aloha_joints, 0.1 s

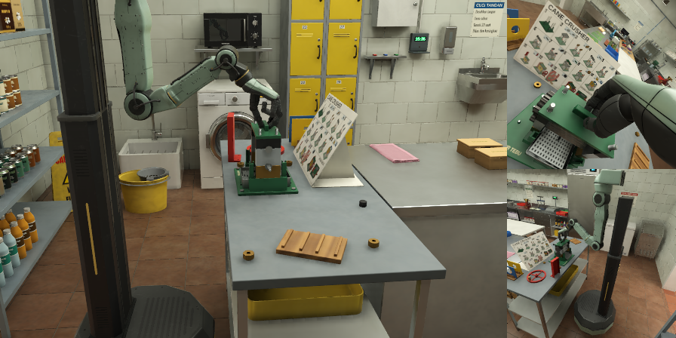R joints 11 -7 131 8 -87 -11, 494 -37 1080, 3 -1 -100, 100 3 3, 8, tips 20 43 148, 31 69 150, 8 70 150, -13 52 67. Torso joints 840. Base. Camera 351 -1577 1460, 6 94 -33, 100 -7 0
[0.201, -0.124, 2.295, 0.135, -1.510, -0.198, 0.07, 0.020, 0.043, 0.148, 0.031, 0.069, 0.150, 0.008, 0.070, 0.150, -0.013, 0.052, 0.067, 0.840, 0.000, 0.000, 0.000]

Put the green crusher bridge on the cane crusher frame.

[0.200, -0.123, 2.301, 0.134, -1.516, -0.197, 0.00, 0.022, 0.060, 0.142, 0.029, 0.060, 0.146, 0.008, 0.060, 0.145, -0.013, 0.052, 0.067, 0.840, 0.000, 0.000, 0.000]
